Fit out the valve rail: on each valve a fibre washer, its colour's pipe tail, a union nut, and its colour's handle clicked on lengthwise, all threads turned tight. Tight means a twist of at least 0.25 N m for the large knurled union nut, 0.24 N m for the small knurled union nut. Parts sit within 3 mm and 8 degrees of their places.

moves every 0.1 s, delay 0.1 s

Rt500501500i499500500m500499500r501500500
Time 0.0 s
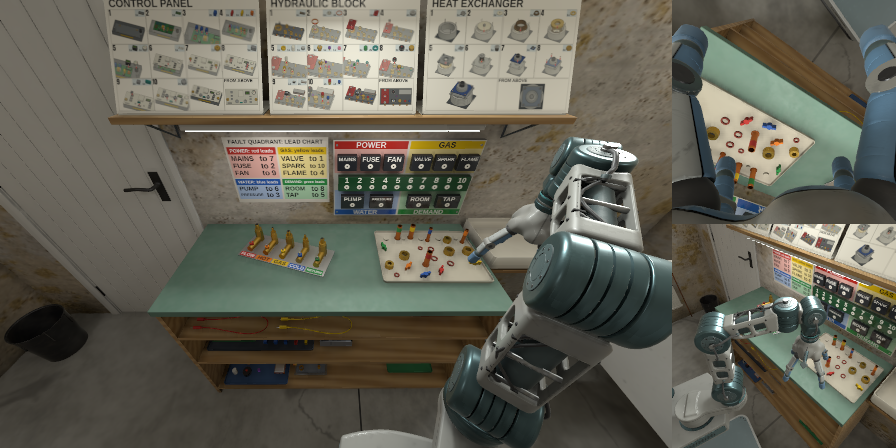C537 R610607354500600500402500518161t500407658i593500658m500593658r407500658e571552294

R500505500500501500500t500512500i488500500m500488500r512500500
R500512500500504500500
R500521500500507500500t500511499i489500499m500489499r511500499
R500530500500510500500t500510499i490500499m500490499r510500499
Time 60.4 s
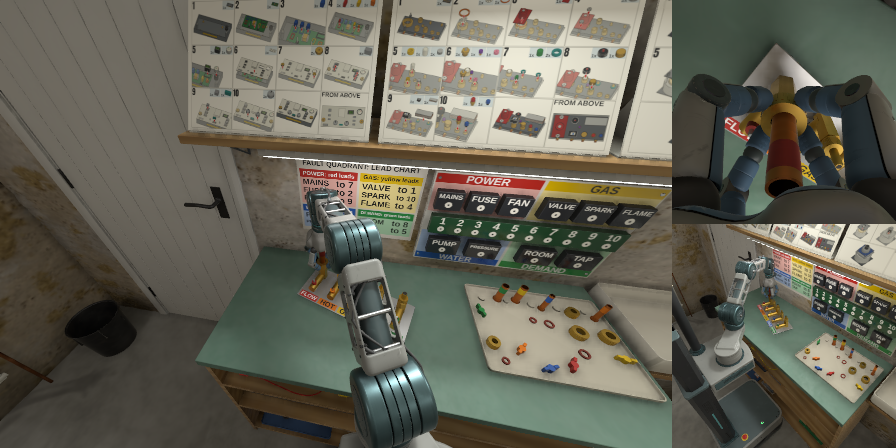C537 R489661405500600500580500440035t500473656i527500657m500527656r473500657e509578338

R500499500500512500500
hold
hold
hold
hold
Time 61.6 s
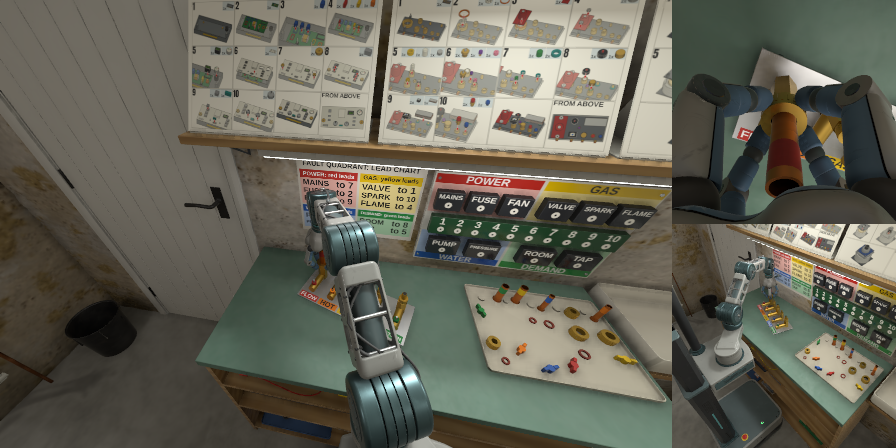C537 R489661405500600500564500423037t500472656i528500657m500528657r472500657e508579337

R500499500500473500500
R500500499500456500500t500499500
R501500499500447500500t500499500i503500500m500502500r498500500
R501500499500445500500t500498501r498500500
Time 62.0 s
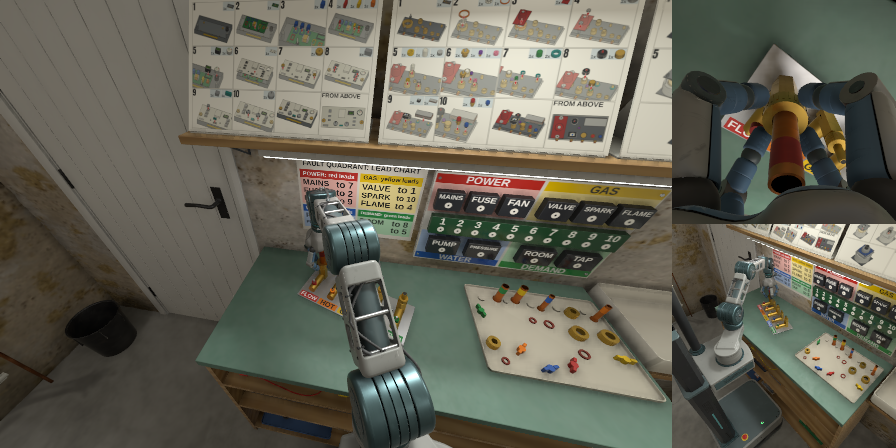C537 R488661405500600500587500450044t500469656i531500657m500532657r468500657e509579338

R500500500500446500500t500497501i503500500m500502500
R500500500500446500500r498500500
R500500500499446500500
R500500500499445500500
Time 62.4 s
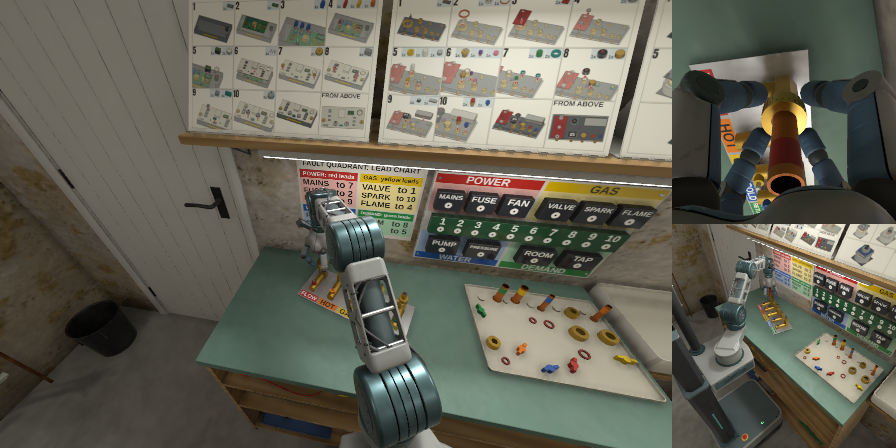C537 R488661405500600501596500527048t500466657i534500657m500533657r466500657e511577338

R500500500500445500500m500501500
R500500500500446501500
R500500500500446500500
R501500500500446500500
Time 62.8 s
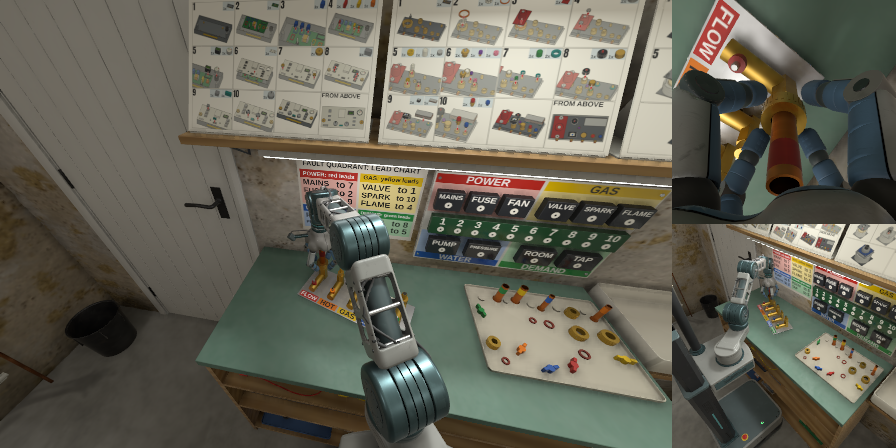C537 R488661405500600500547500588049t500466657i534500657m500534657r466500657e513577339

R500500500500446500500
R501499500500446500500
R500500500500446500500
R500500500500445500500
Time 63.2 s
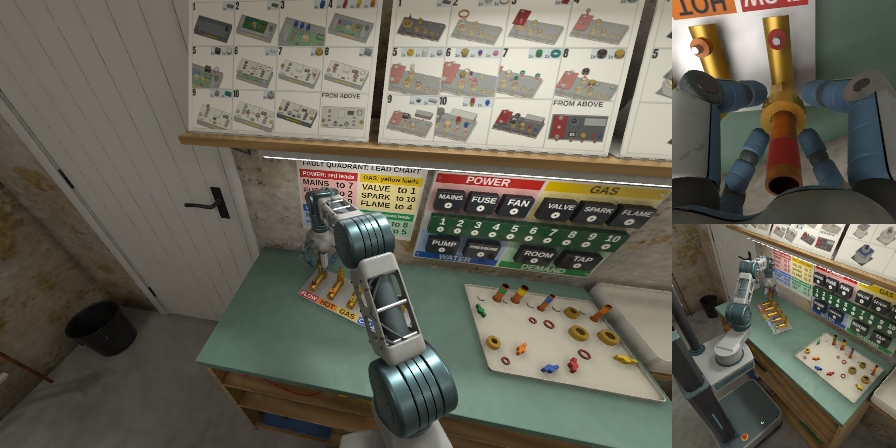C537 R489661405500600500470500595050t500466657i534500657m500535657r466500657e515577340

R500500500500445500500
R500500500500446500500
R500500500500446500500
R500500500500446499500
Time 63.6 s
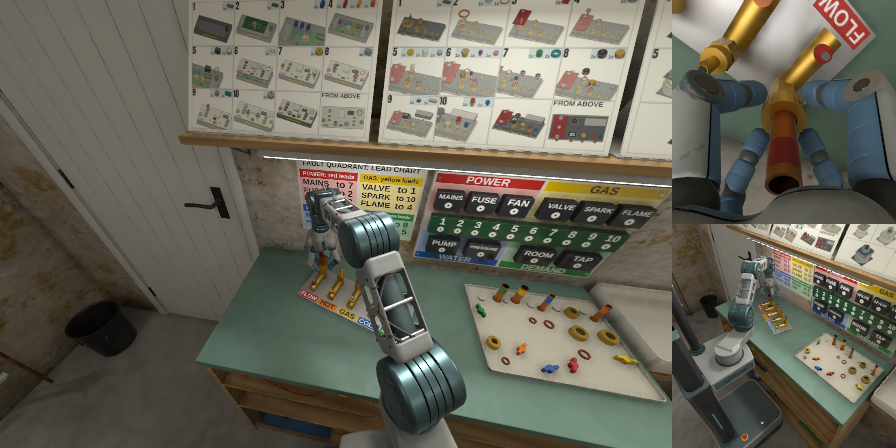C537 R488661405500600500411499545050t500466657i534500657m500535657r466500657e517577341

R500500500500446499500
R500499499500446500500
R500499500500446500500
R501500500500445500500
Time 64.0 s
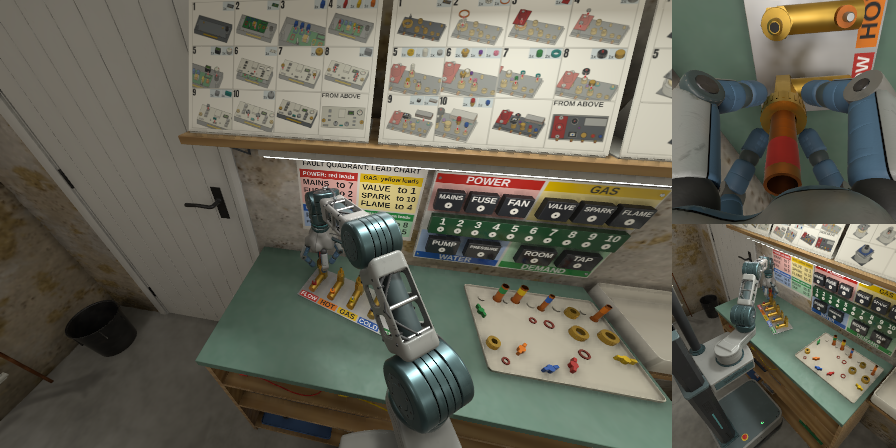C537 R489661405500600500405500468050t500466657i534500657m500535657r466500657e519578342

R500500500500445500500
R500500500500446500500
R500500500500446500500
R500500500500449500500t500504500i496500500m500497500r504500500
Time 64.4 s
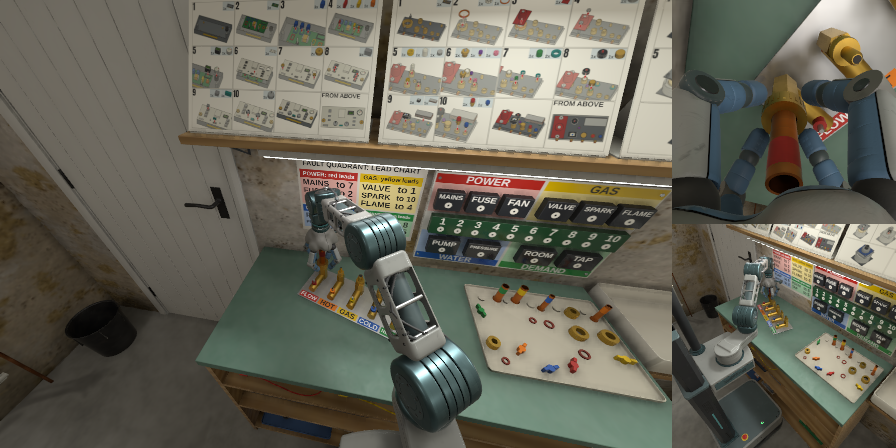C537 R488661405500600500457500410050t500466657i534500657m500535657r466500657e521580342

R500500500500464500500
R500500500500482500500t500504500i496500500m500497500
R500500500500497500500t500504500i496500500m500497500r504500500
R500500500500508500500t500504500i496500500m500497500r504500500
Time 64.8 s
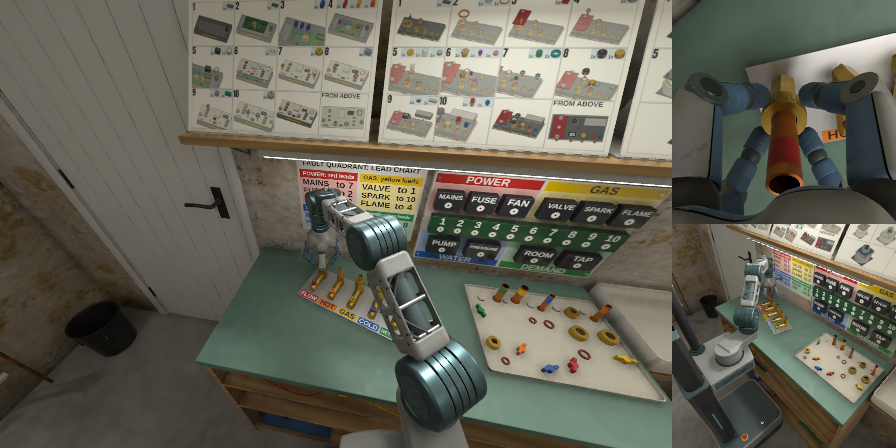C537 R488661405500600500509500400043t500470657i531500657m500532657r469500657e521581343

R500500500500527500500i496500500m500497500
R500500499500545500500t500499500i501500500m500497501r499500500
R500500499500553500500t500503499i495500498m500497499r504500499
R500500500500555500500t500509496i486500494m500488495r513500495
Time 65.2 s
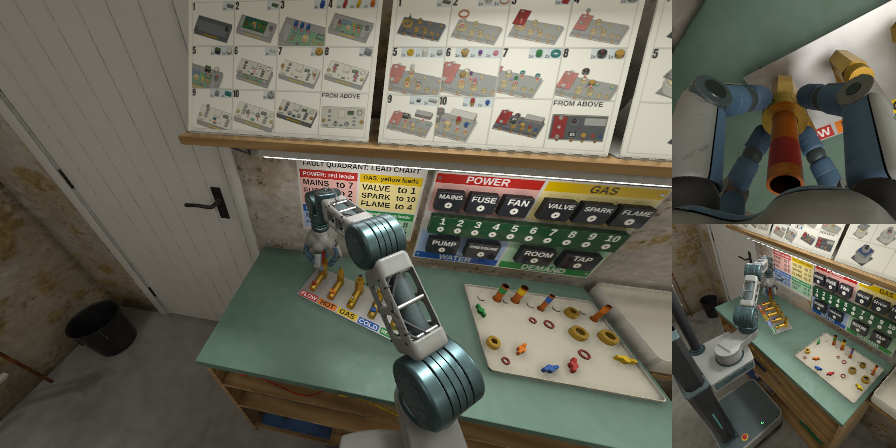C537 R488661405500600500484500401039t500472658i529500658m500530657r471500657e521580342

R500500500500555500500t500515493i478500490m500481491r522500490
R500500500500555500500t500516493i477500489m500480490r522500489
R500499500500554500500t500515494r521500490
R500499500500554500500
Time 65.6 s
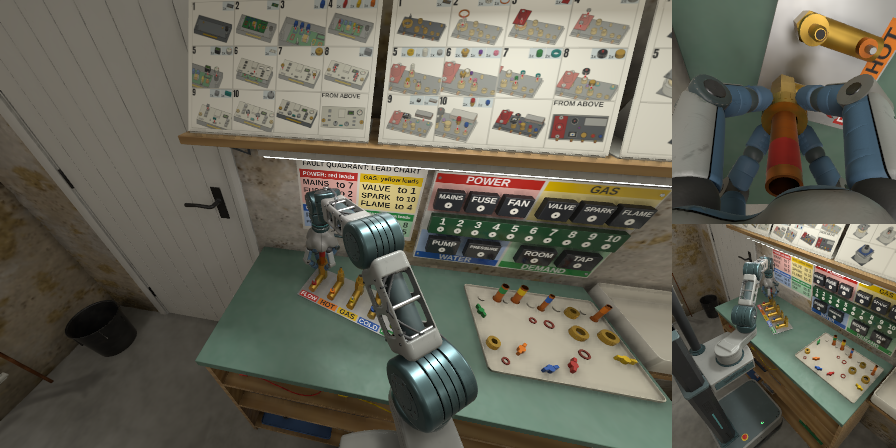C537 R489661405500600500412500452036t500473657i528500657m500528656r473500657e519579342

R500499500500555500500
R500499500500555500500m500481491
R500499500500554500500
R500499500500554500500
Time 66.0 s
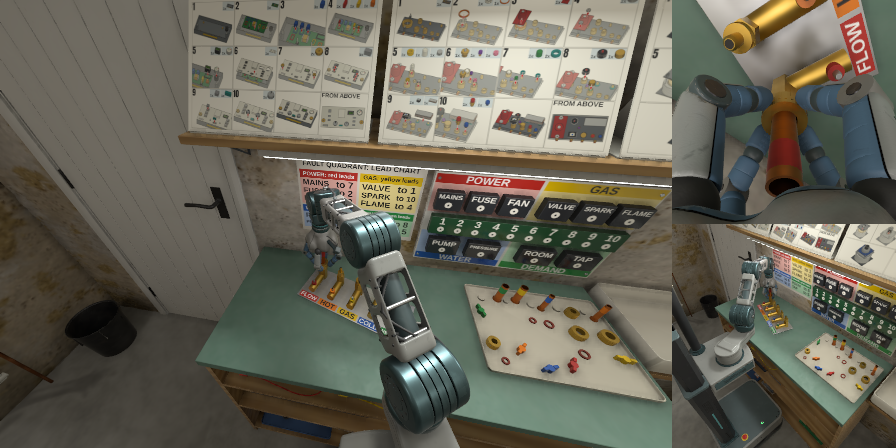C537 R489661405500600500404500529036t500473657i528500657m500528656r473500657e518578341

R500499500500554500500e491498497
R500499500500555500500
R500499500500555500500
R500499500500554500500
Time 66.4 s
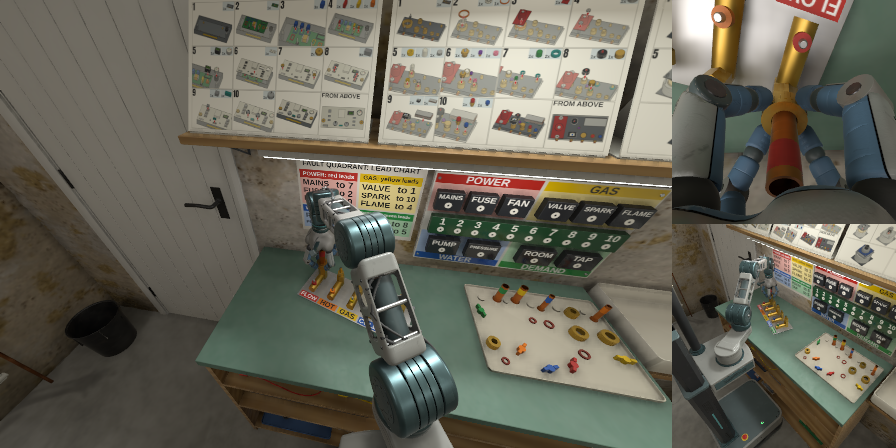C537 R489661405500600500454500589036t500473657i528500657m500528656r473500657e515577340

R500499500500554500500
R500499500500555500500
R500499500500555500500
R500499500500554500500
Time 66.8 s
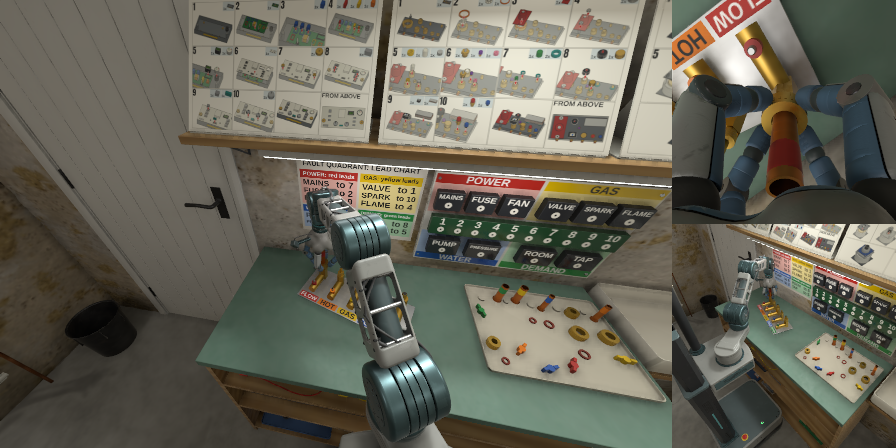C537 R489661405500600500521500598036t500473657i528500657m500528656r473500657e513577339

R500499500500554500500
R500499500500555500500
R500499500500555500500i478499490r521499490
R500499500500554499500
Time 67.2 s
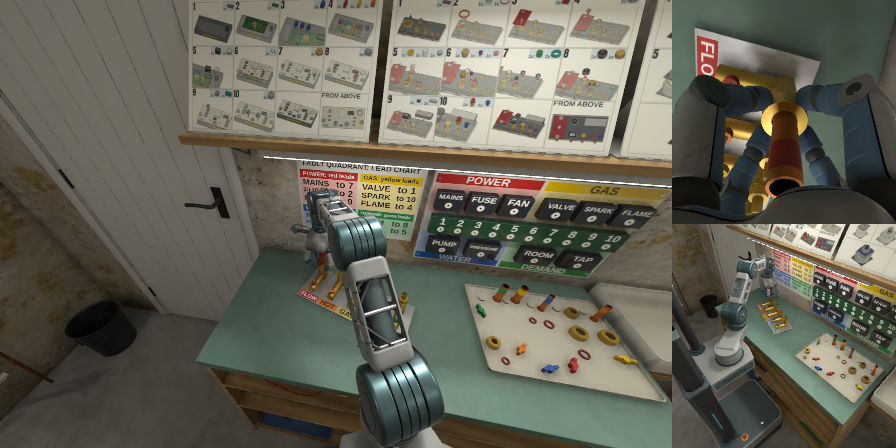C537 R489662405500600500590501544036t500473657i528500657m500528656r473500657e511578339

R500499500500554499500i478499490r521499490
R500499500501555500500i478499490r521499490
R500499500501555500500i478499490r521499490
R500499500500551500500i478499490r521499490
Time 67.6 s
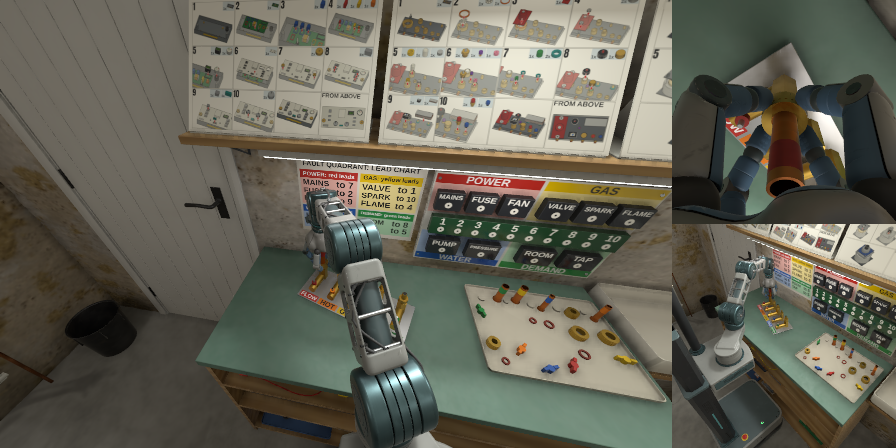C537 R488662405500600500594500466036t500473657i528500657m500528656r473500657e509578338

R501499500500532500500i478498490r521499490
R501499500500512500500t500514494i478498490r521498490
Ri478498490r521498490
Ri478498490r521498490
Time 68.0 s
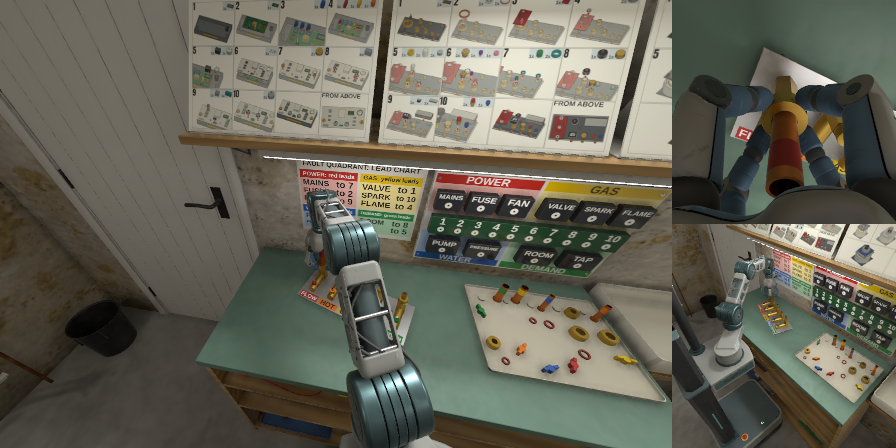C537 R489662405500600500567500426036t500473657i528500657m500528656r473500657e508579337

Ri478498490r521498490
Ri478498490r521498490
Ri478498490r521498490
Ri478498490r521498490
Ri478498490r521498490
Ri478498490r521498490
Ri478498490r521498490
Ri478498490m501480491r521498490
R501499500500502500500t500507497i489499496m500490496r511499496
R501499500500506500500t500501500i501500500m500501500r501500500
Rt500498500i502500500m500502500r498500500
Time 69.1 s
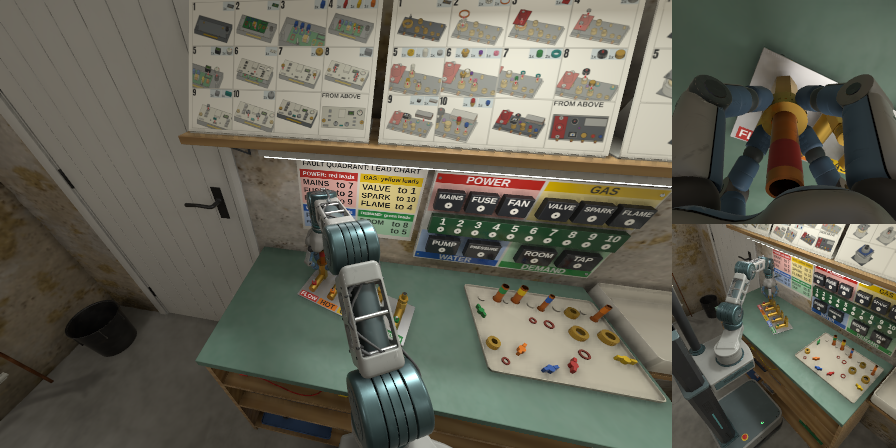C537 R489662405500600500567500426036t500473657i528500657m500528656r473500657e508579337

R501499500500498500500t500496500i504500500m500504500r496500500
R501499500500483500500
R501500500500463500500i503500500m500502500
R500500500500450500500t500498500r498500500
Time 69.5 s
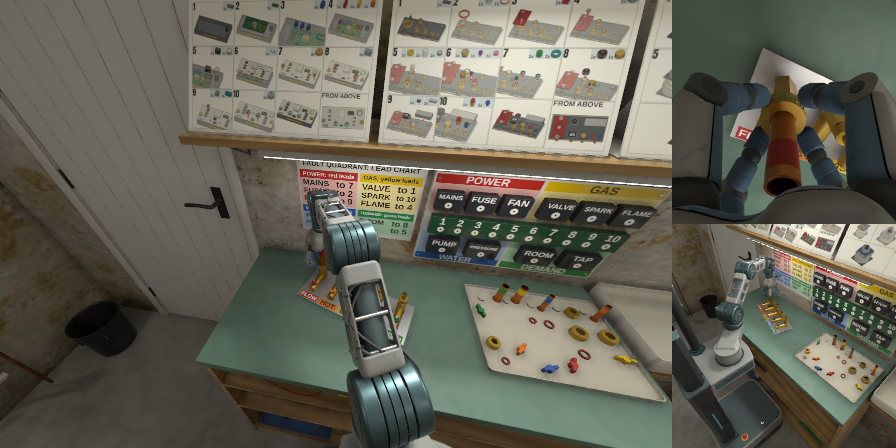C537 R489661405500600500571500430044t500469657i531500657m500532657r469500657e509579338

R499500499500446500500t500498500i502500500m500501500
R500500499500446500500t500498500r498500500
R500500500500445500500m500502500
R500500500500445500500
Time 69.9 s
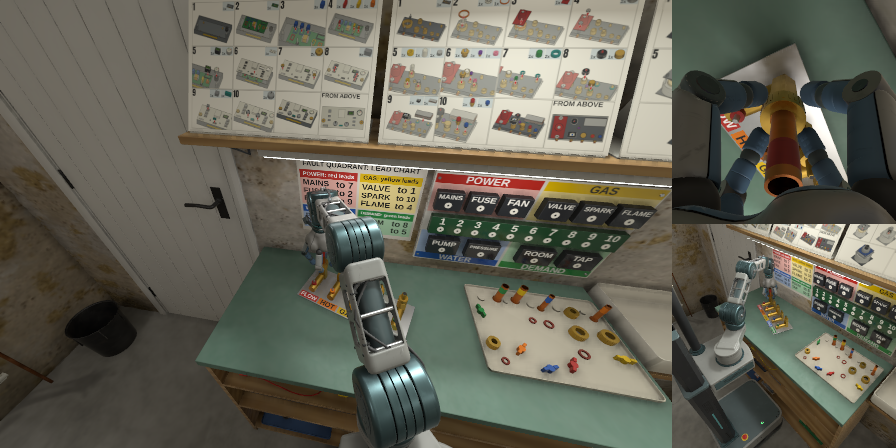C537 R489661405500600500600500498047t500467657i534500657m500533657r467500657e510578338

R500500500500446500500m500501500
R500500500500446500500m500501500e502500501
R500500500500446500500m500500501
R500500500500445500500
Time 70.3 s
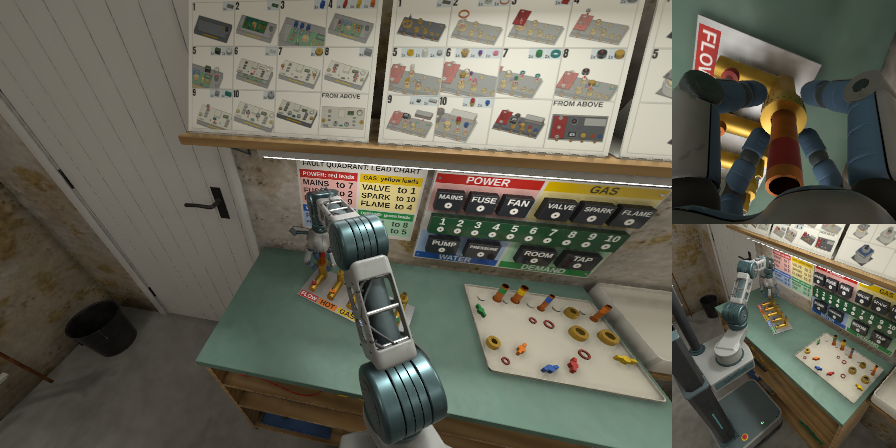C537 R489661405500600500571500570049t500466657i534500657m500534657r466500657e512577339

R501499500500445500500
R501499500500446500500
R500500500500446500500
R500500500500446500500
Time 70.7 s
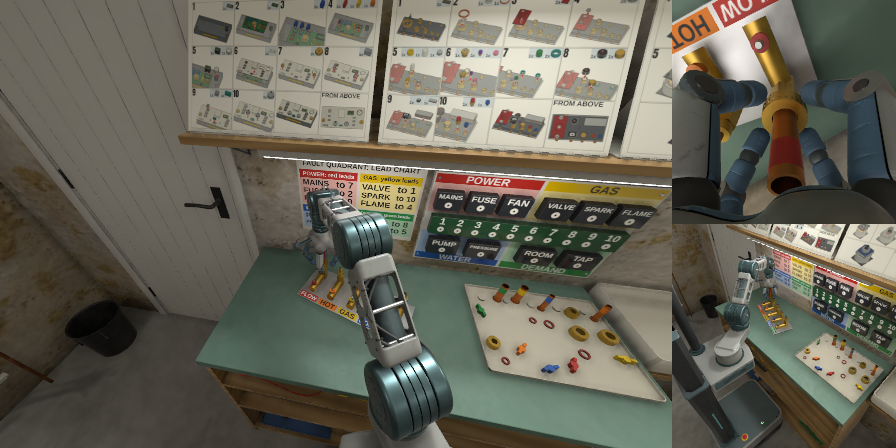C537 R489661405500600500499500600049t500466657i534500657m500534658r466500657e514577340

R500500500500446500500
R500500500500446499500
R500500500500446499500
R500500500500446500500
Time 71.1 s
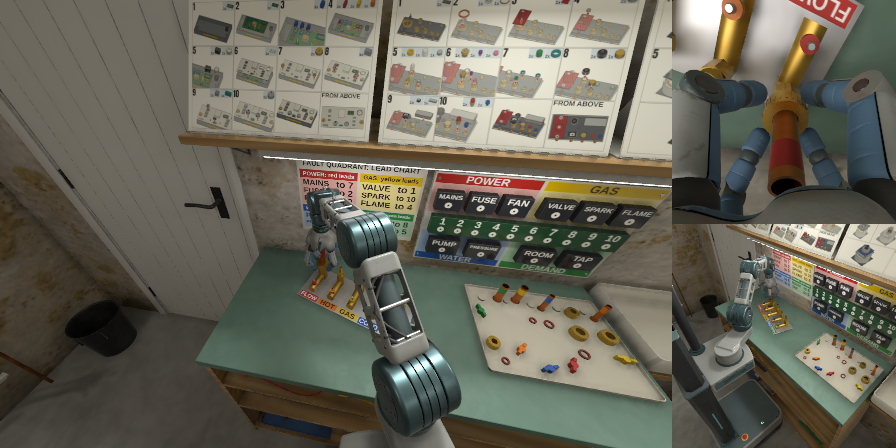C537 R489661405500600500428500570049t500466657i534500657m500534658r466500657e516577341

R500500499499445500500
R500500500500445500500
R500500500500446500500
R500499500500446500500
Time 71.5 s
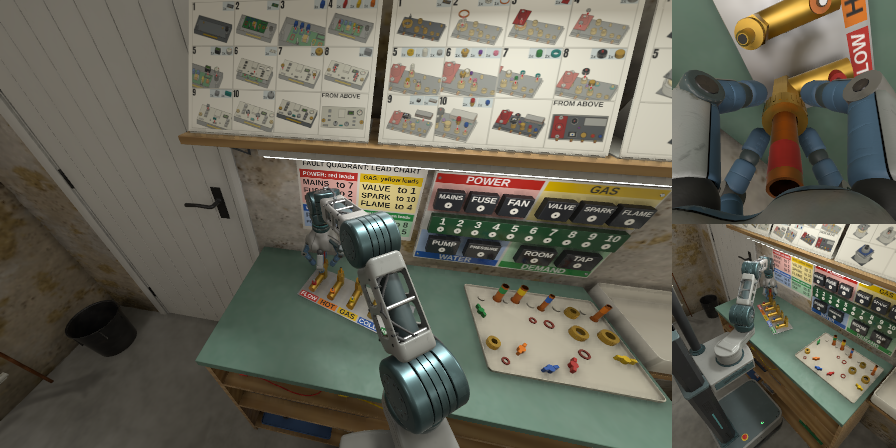C537 R489661405500600500400500497049t500466657i534500657m500534658r466500657e518578341

R500499500500446500500
R500500500500446500500
R500500500500446500500
R500500500500445500500
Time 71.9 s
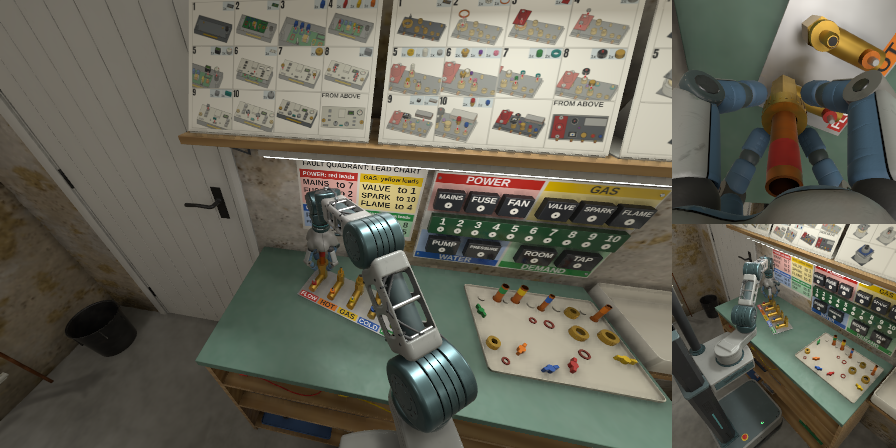C537 R489661405500600500432500426049t500466657i534500657m500534658r466500657e520579342

R501500500500445500500
R501500500500456500500t500504500i496500500m500495499r504500500
R500500499500473500500m500495499
Ri496500500m500495500r504500500
